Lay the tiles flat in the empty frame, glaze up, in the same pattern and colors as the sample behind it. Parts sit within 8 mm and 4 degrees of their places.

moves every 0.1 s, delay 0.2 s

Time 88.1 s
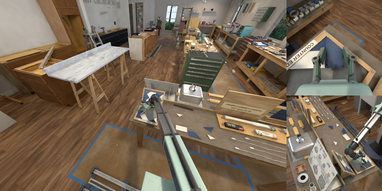C541 R488713418430563466456500590052e530671413

R500500500500500500510
R500500500500500500509
hold
hold
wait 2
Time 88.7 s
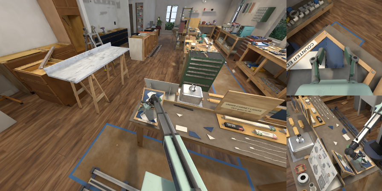C541 R488713418430563466456500590060e530671413

hold
hold
hold
hold
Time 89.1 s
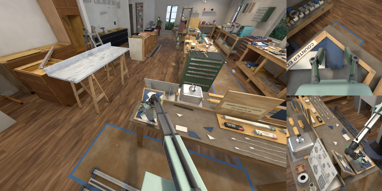C541 R488713418430563466456500590061e530671413

hold
R501493500501501500505
R503485499502502499500
R513476496503506498500
R526473492504510497500
R545477486504515496500
R560483482503519495500
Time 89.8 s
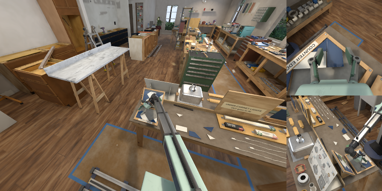C541 R489710418430565469458499591066e531667411

R570490479501522494500
R574496478500524494500
R576500477500525494500
R576502477500525495500
